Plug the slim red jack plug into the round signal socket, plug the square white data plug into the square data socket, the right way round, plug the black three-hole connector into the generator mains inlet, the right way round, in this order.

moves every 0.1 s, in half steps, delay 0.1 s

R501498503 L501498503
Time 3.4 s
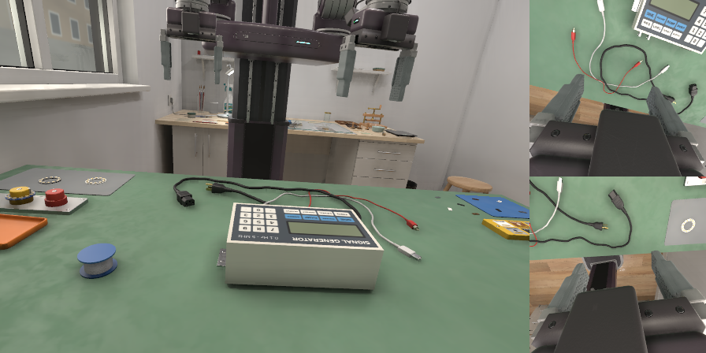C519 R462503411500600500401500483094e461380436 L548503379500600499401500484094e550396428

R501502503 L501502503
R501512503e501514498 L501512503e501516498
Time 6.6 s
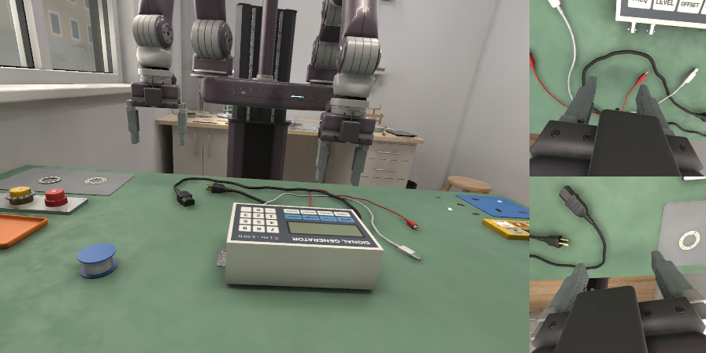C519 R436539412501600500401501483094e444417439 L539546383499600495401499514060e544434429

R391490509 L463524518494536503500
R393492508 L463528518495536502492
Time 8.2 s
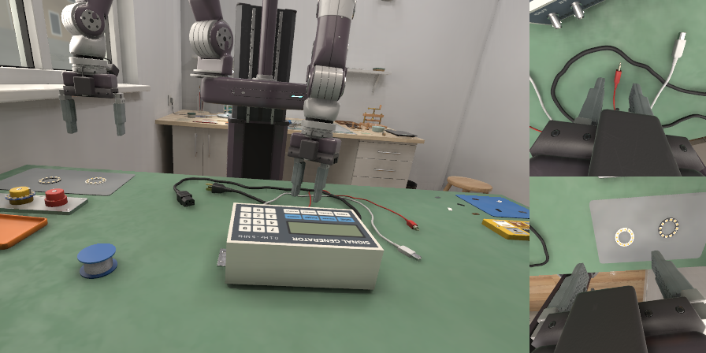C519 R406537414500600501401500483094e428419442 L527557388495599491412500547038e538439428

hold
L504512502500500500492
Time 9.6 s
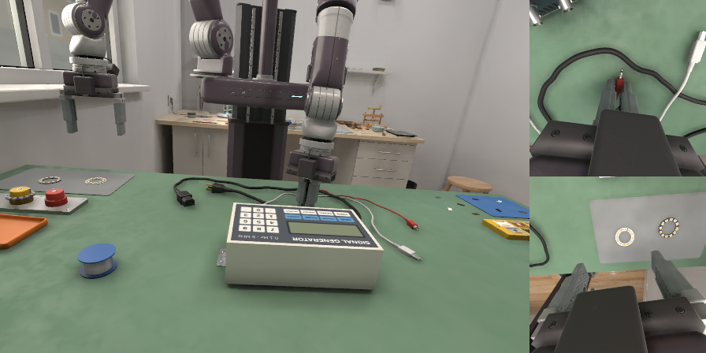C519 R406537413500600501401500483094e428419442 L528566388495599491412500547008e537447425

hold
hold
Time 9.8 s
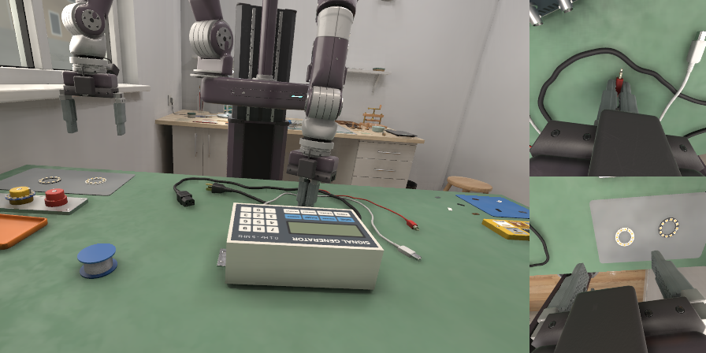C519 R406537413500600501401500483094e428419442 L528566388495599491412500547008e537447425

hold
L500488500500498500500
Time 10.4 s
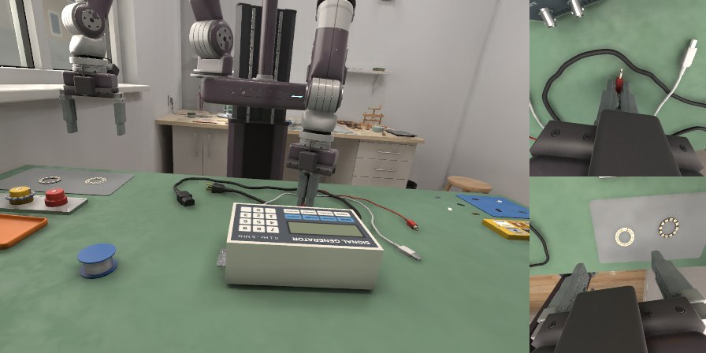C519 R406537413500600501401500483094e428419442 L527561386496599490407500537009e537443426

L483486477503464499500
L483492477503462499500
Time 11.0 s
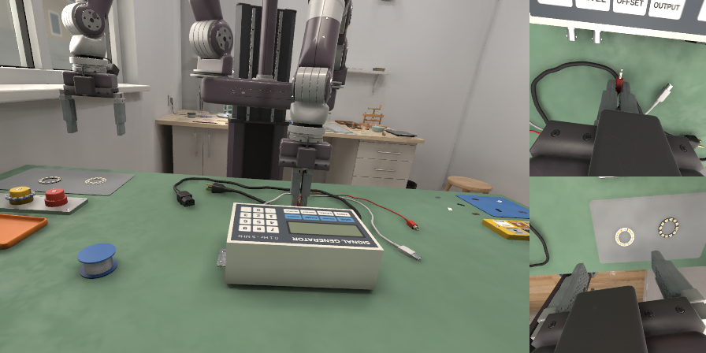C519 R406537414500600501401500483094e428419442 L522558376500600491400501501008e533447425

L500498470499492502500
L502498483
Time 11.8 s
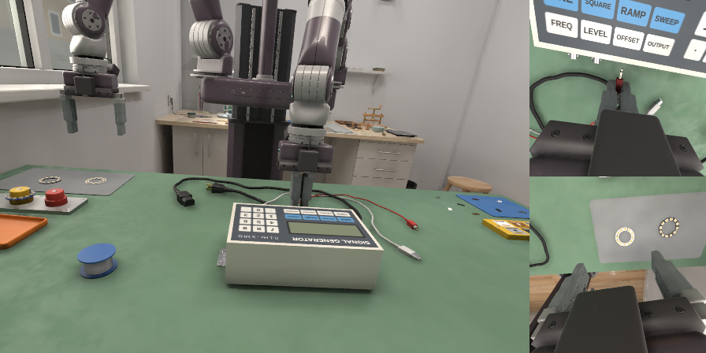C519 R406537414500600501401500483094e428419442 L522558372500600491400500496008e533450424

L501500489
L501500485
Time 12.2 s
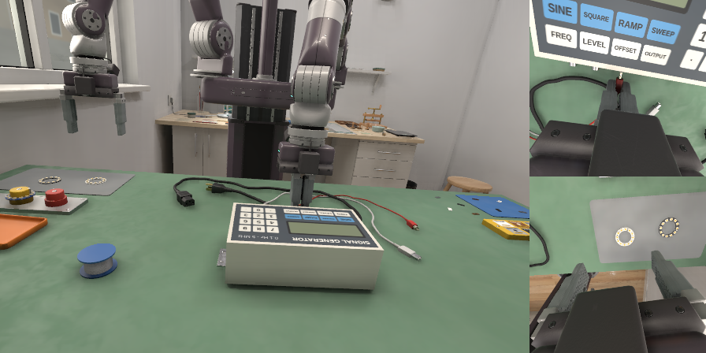C519 R406537414500600501401500483094e428419442 L522558369500600491400500497008e534452423

L500492496
L501492498497500501500
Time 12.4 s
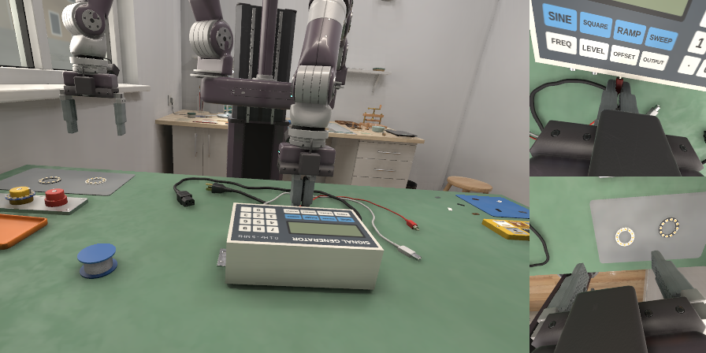C519 R406537414500600501401500483094e428419442 L522558368500600491400500497008e534453423

L502496496
L501496494
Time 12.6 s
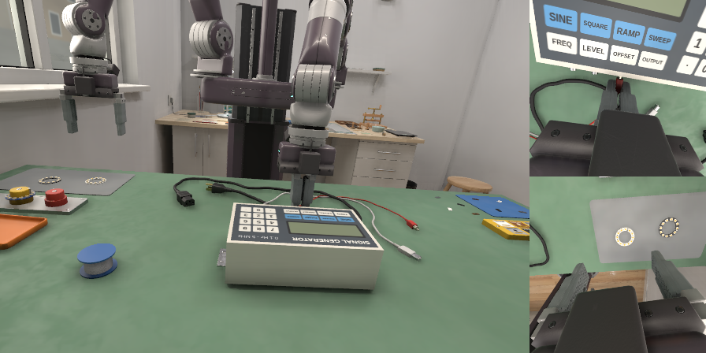C519 R406537414500600501401500483094e428419442 L522558368500600491400500497008e534453423

hold
hold
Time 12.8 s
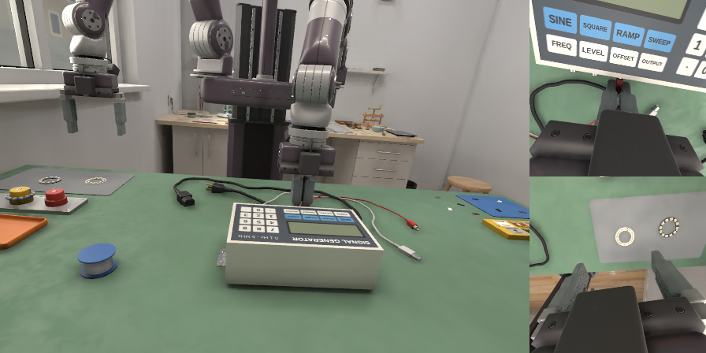C519 R406537414500600501401500483094e428419442 L522558368500600491400500497008e534453423

hold
L501496489
L503498479
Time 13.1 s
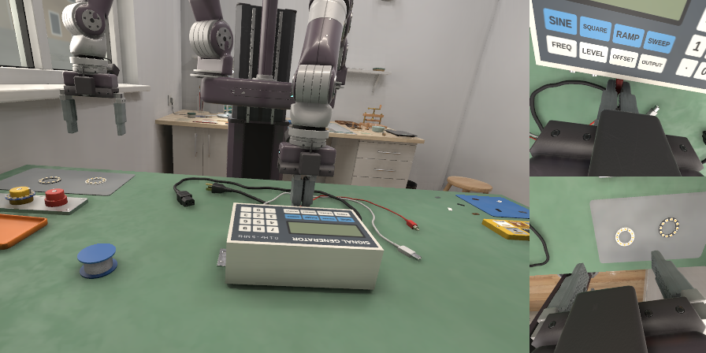C519 R406537414500600501401500483094e428419442 L522558368500600491400500497008e534454422

L502498471
L502498471494500499500
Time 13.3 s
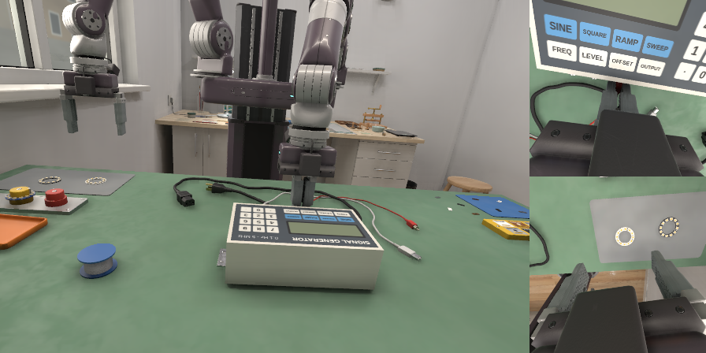C519 R406536414500600501401500483094e428419442 L522558366500600492400500497008e534456422

L502500471
L501498482495500502500
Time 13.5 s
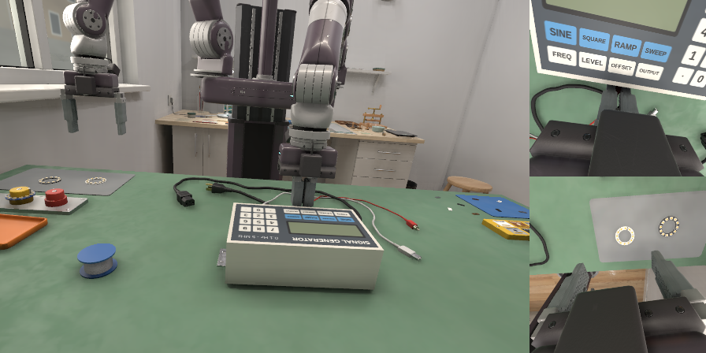C519 R406536414500600500401500483094e428419442 L522558365501600491400501497008e534457422

L501498489
L502498496497500501500
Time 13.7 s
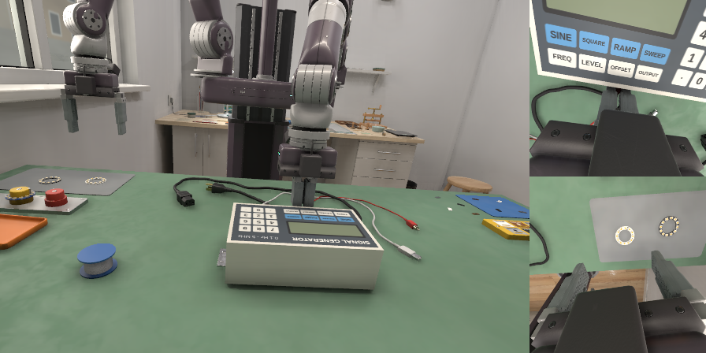C519 R406536414500600500401500483094e428419442 L522558365500600491400500497008e534456422

L502498501
L503498504
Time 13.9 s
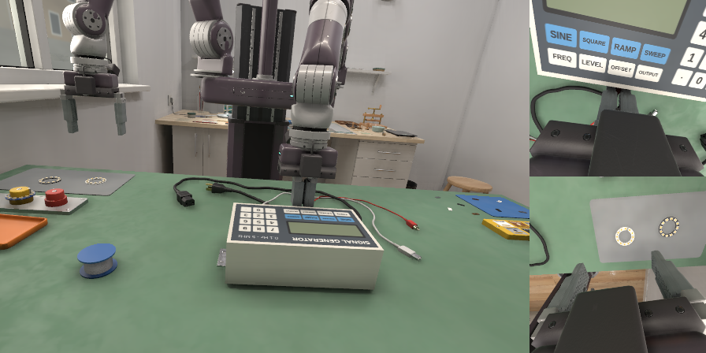C519 R406537414500600501401500483094e428419442 L522558365500600491400500497008e534455422

hold
hold
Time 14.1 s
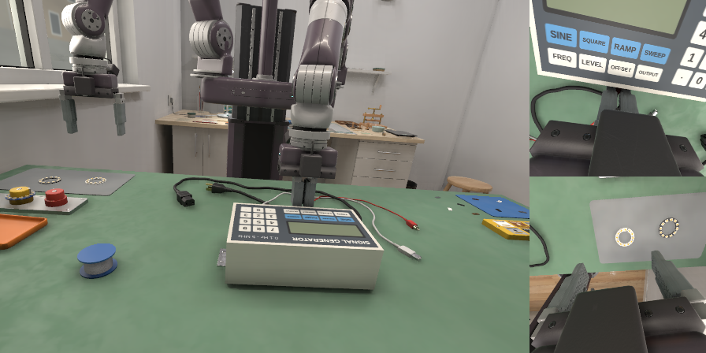C519 R406537413500600501401500483094e428419442 L522558365500600490400500497008e534455422

L501498503500500500512
L502498501
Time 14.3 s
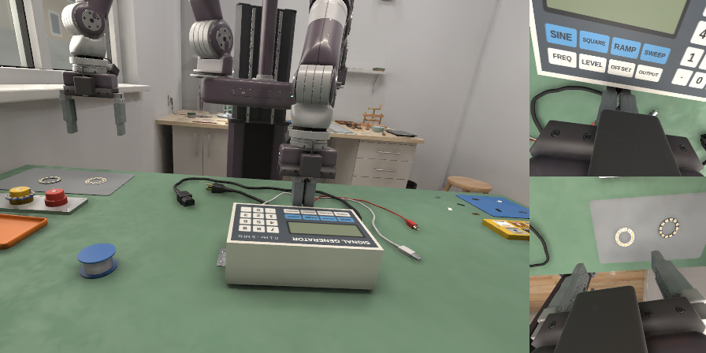C519 R406537413500600501401500483094e428419442 L522558365500600490400500497008e534455422

hold
hold
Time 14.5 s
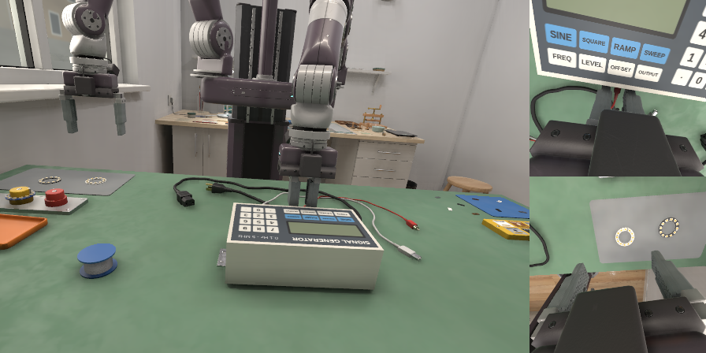C519 R406537414500600501401500483094e428419442 L522558365500600490400500497020e534455422

hold
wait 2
L501488503
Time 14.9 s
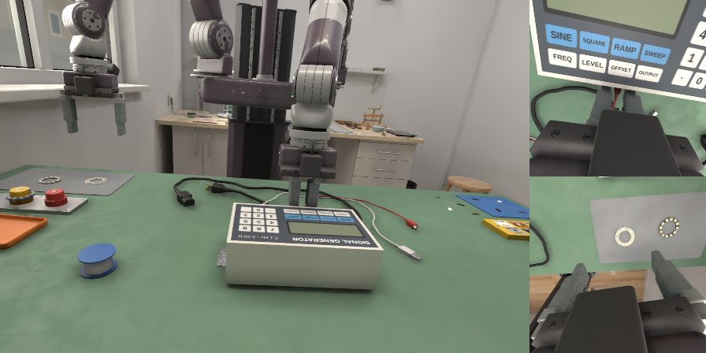C519 R406537414500600501401500483094e428419442 L522558365500600490400500497020e534455422

L499478506500500500503
L492466514500506500500
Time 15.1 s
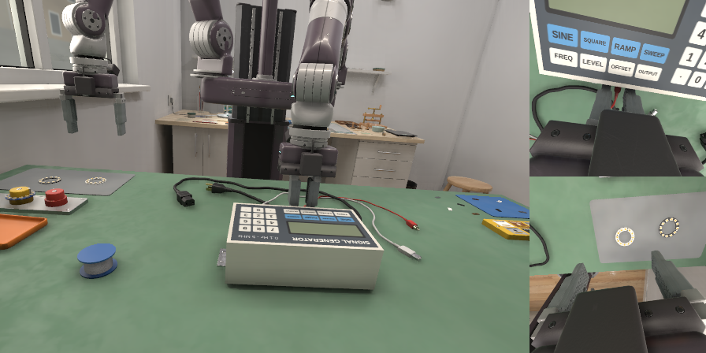C519 R406537414500600501401500483094e428419442 L521556365500600490400500497023e534453422

L482462524500514500506
L467478535500522500500
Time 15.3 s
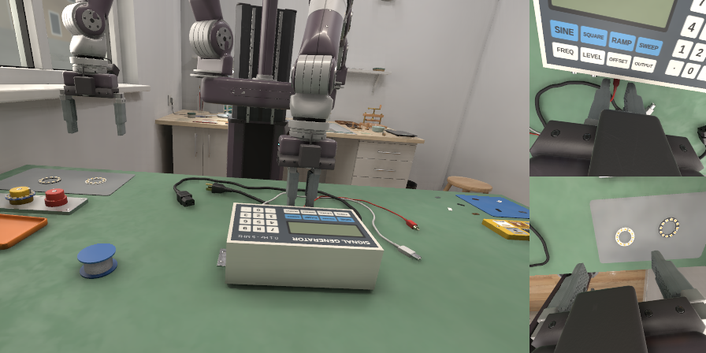C519 R406537414500600501401500483094e428419442 L520552368500600490400500501029e533449424

L456496542502530501507
L452508547502534501500
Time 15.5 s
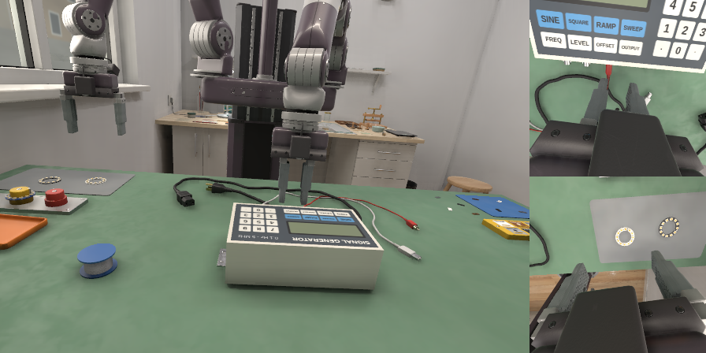C519 R406537414500600501401500483094e428419442 L515552372499600490401500512036e530447426

L451512548502534501500
L452514547500530500500
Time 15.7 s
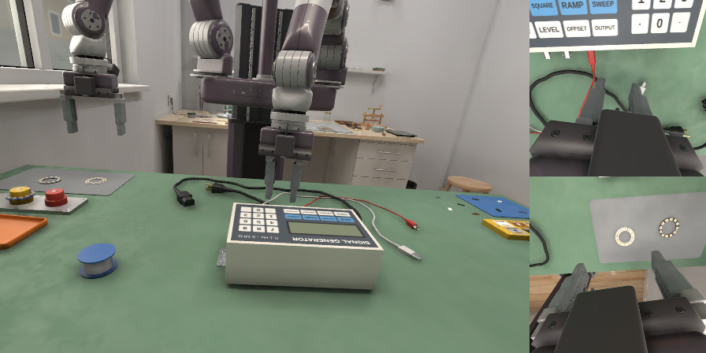C519 R406537414500600501401500483094e428419442 L510553376498600491403500524036e527446427

L456518547501524498500
L467516536502516501500
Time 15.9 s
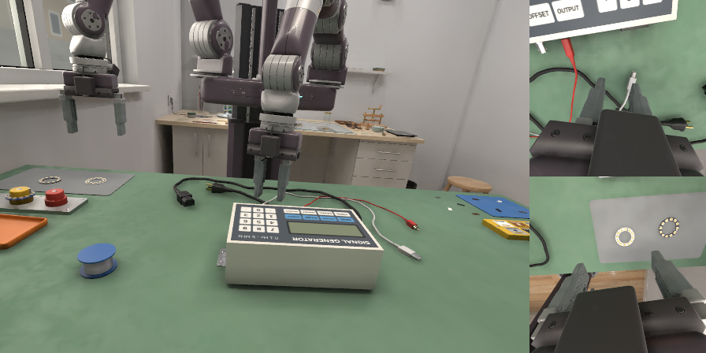C519 R406537414500600501401500483094e428419442 L505555381498600491406501533036e524446429

L479512523502508501500
L492506511
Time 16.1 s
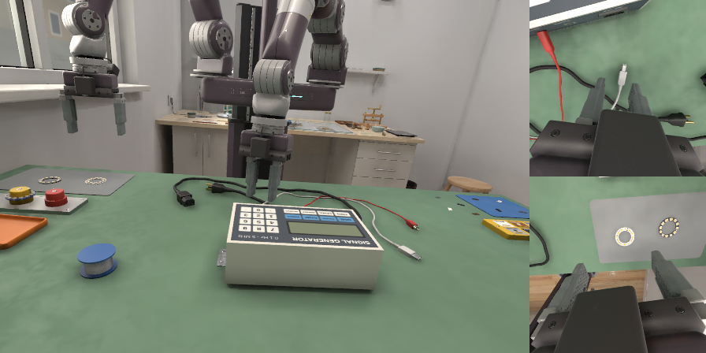C519 R406537414500600501401500483094e428419442 L502557384497600492407500536036e522446429

hold
hold
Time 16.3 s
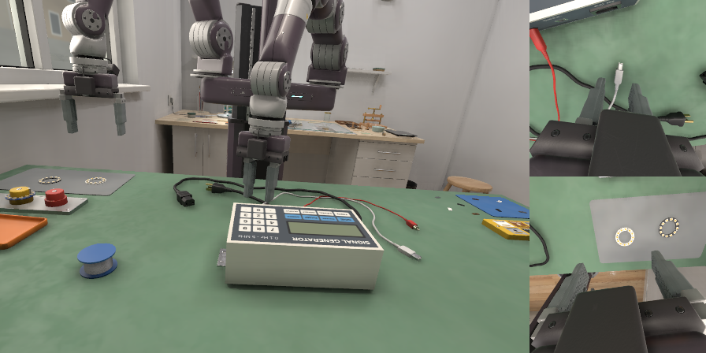C519 R406537414500600501401500483094e428419442 L502557384497600492407500536036e522446429

hold
L501508503499498502495
L500522500499498502491
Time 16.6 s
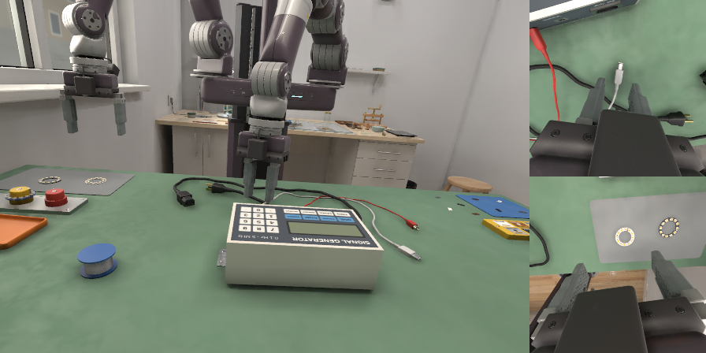C519 R406537414500600501401500483094e428419442 L502557384497600492407500536034e522447429

L500536500
L500542500500498500500
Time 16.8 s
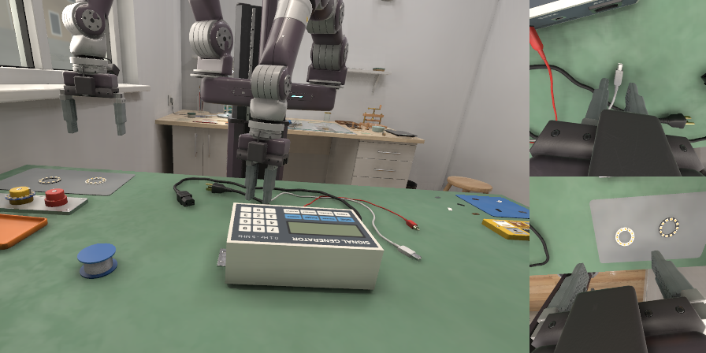C519 R406537414500600501401500483094e428419442 L502560384497600492407500535027e522450428

L499532502
L501514503
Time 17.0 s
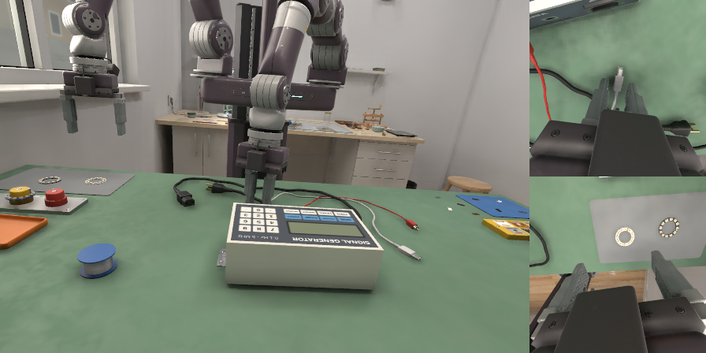C519 R406537414500600501401500483094e428419442 L501565384497600492406500535027e521454427

L502502501497500501500
hold
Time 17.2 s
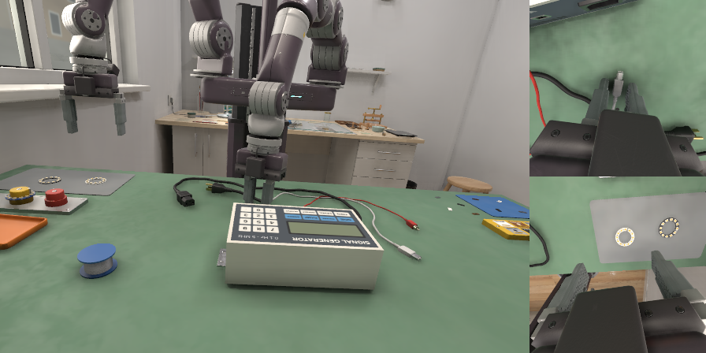C519 R406537414500600501401500483094e428419442 L501566384497600492406500535027e521454427

hold
hold
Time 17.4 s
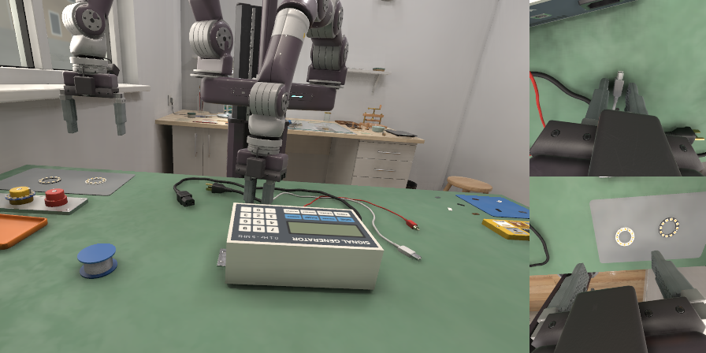C519 R406537414500600501401500483094e428419442 L501566384497600491406500535027e521454427

L501498503500500500473
hold
hold
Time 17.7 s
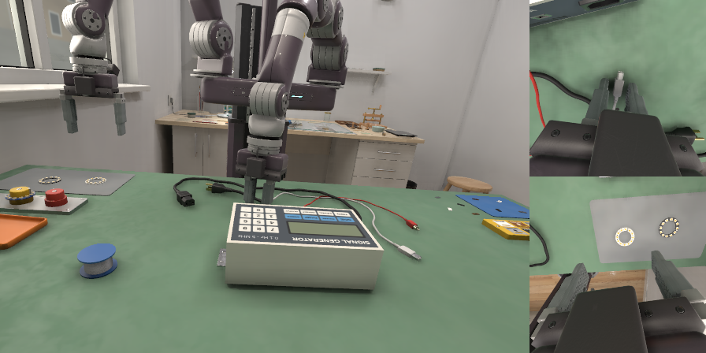C519 R406537414500600501401500483094e428419442 L501566384497600492406500535012e521454427

L502498501
hold
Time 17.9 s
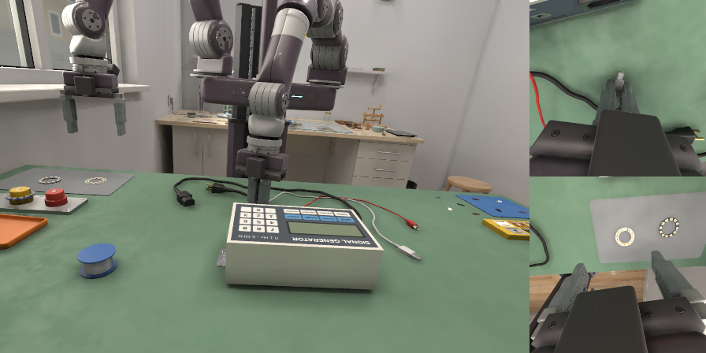C519 R406537414500600501401500483094e428419442 L501566384497600492406500535011e521454427

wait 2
L503486499500498500500
L506474497499494502500
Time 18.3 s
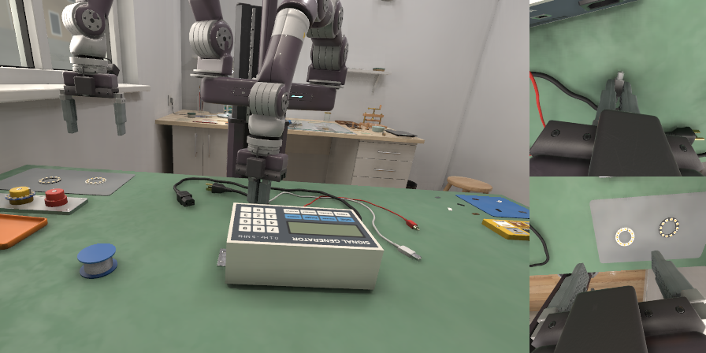C519 R406537414500600501401500483094e428419442 L502566384497600492406500534011e521453428

L516468491497484501500
L529470484496474500500
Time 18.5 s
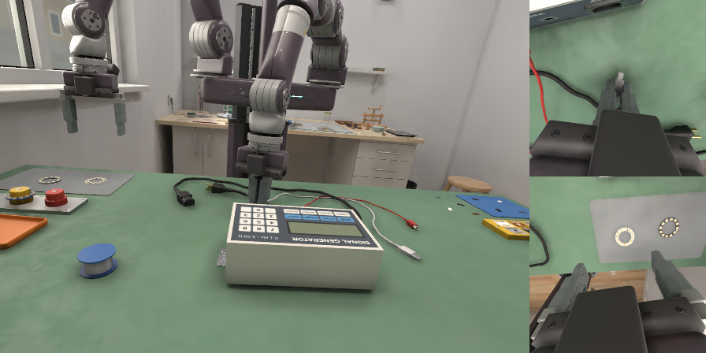C519 R406537414500600501401500483094e428419442 L502563383496600491405500532011e522451428

L536476476496466500500
L538486473496464500500
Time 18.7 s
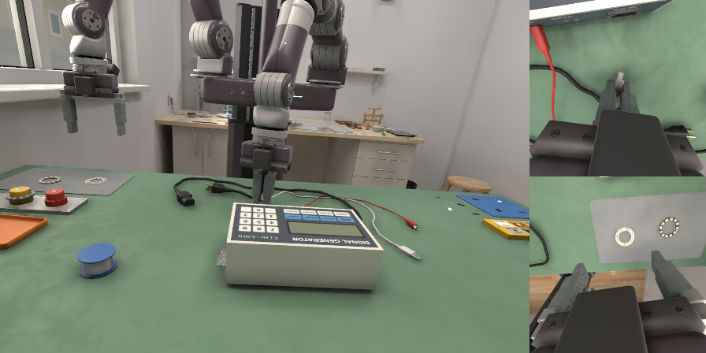C519 R406537414500600501401500483094e428419442 L505560381498599489402500521011e524449428

L535490465495466502500
L530492457495470502500
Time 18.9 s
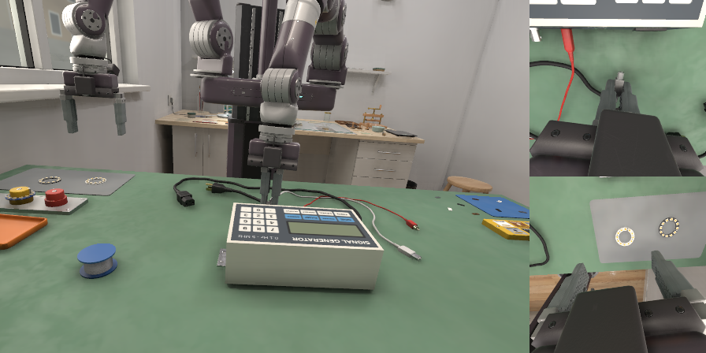C519 R406537414500600501401500483094e428419442 L509559377499599488400500508011e526449427

L519494460496480500500
L507498470498492499500
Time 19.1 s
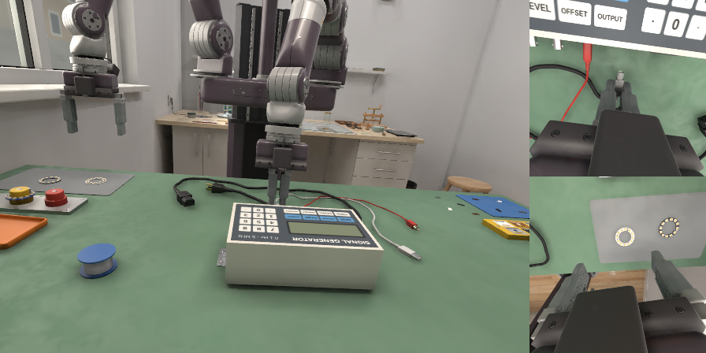C519 R406537414500600501401500483094e428419442 L512559373500599486400499498011e528451425

L502498483
hold
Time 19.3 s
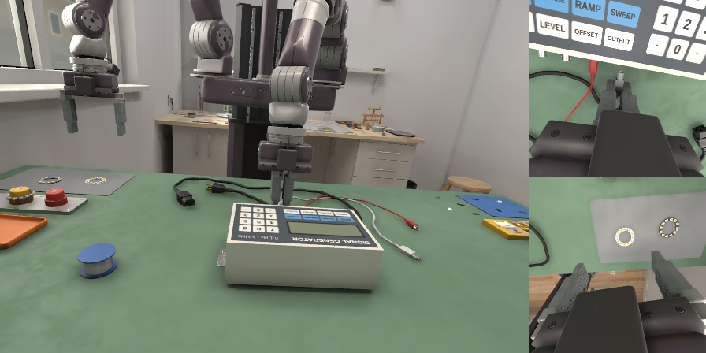C519 R406537414500600501401500483094e428419442 L512559370500599486400500496011e528453425

hold
hold
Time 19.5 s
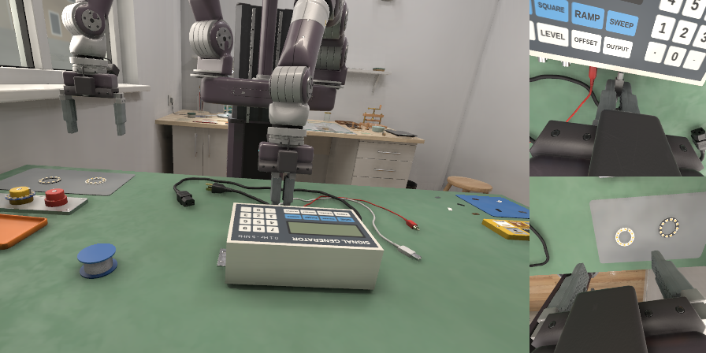C519 R406537414500600501401500483094e428419442 L512559369500599486400500497011e528453425

hold
L501498498
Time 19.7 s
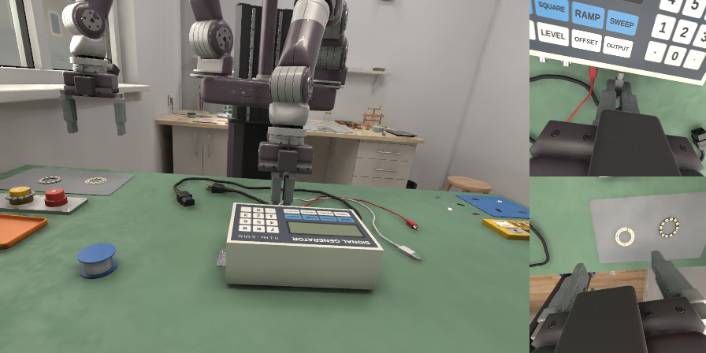C519 R406537414500600501401500483094e428419442 L512559369500599485400500497011e528453425

L502498492
L502500488
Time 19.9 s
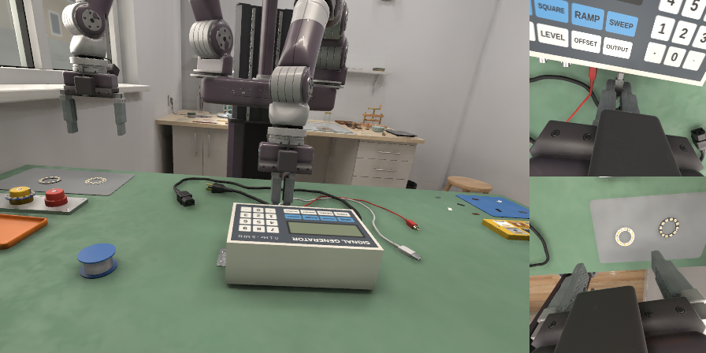C519 R406537414500600501401500483094e428419442 L512559368500599486400500497011e528453424

L502498488
L501494494
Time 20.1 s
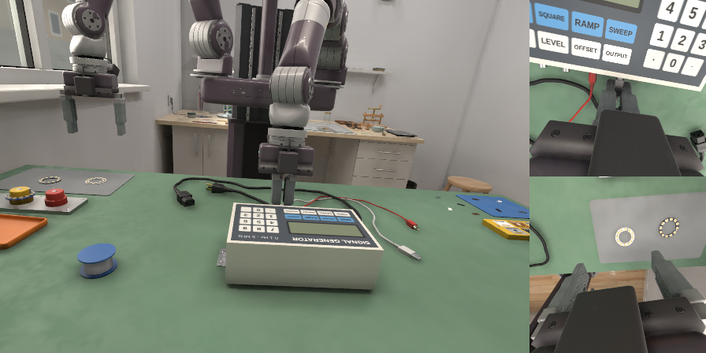C519 R406537414500600501401500483094e428419442 L513559367500599486400500497011e528455424

L500492496
L501492494
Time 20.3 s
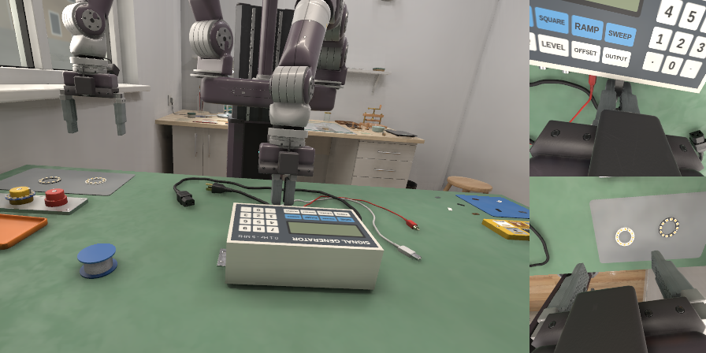C519 R406537414500600501401500483094e428419442 L512559367500599486400500497011e528455424

L501494494
L501496494
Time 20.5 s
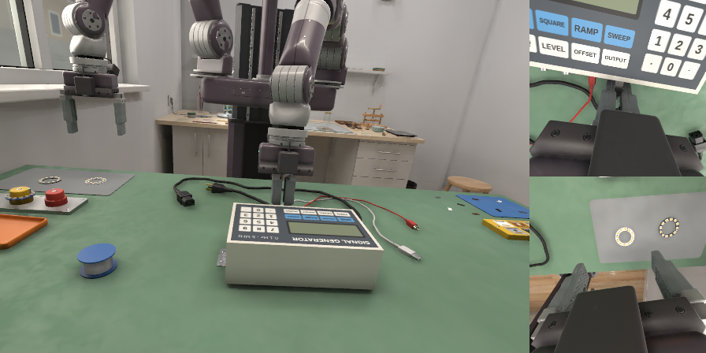C519 R406537414500600501401500483094e428419442 L512559367500599487400500497011e529455424

hold
hold
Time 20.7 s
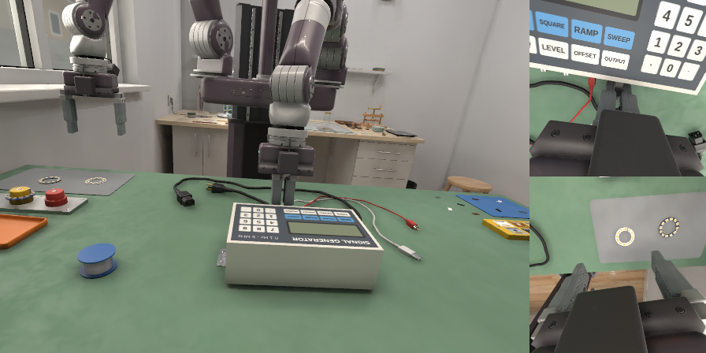C519 R406537414500600501401500483094e428419442 L512559366500599486400500497011e529455424

hold
L501496489496500500500
L503498481
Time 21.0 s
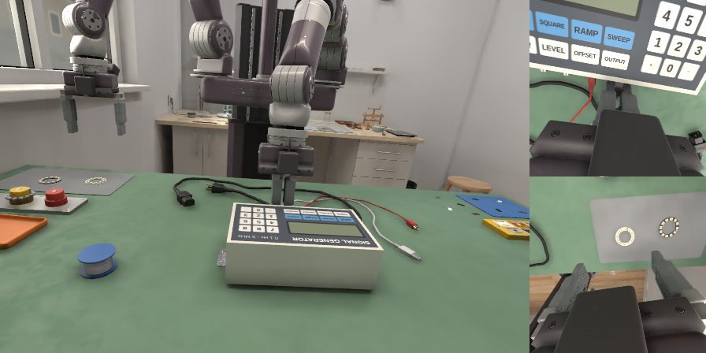C519 R406537414500600501401500483094e428419442 L512559366500599486400500497011e529456424

L502498476496500500500
L503498474
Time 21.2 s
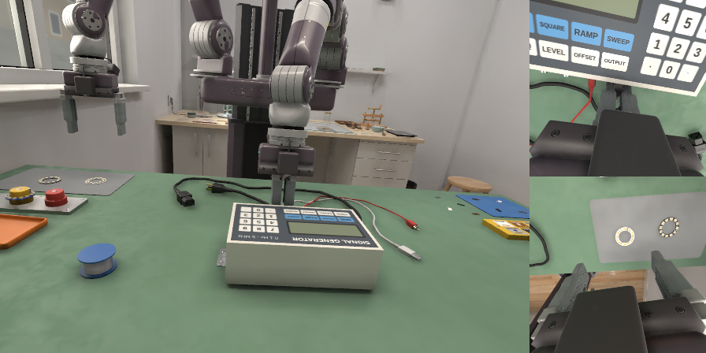C519 R406537414500600501401500483094e428419442 L513559365500599486400500497011e529457423

L502498480
hold
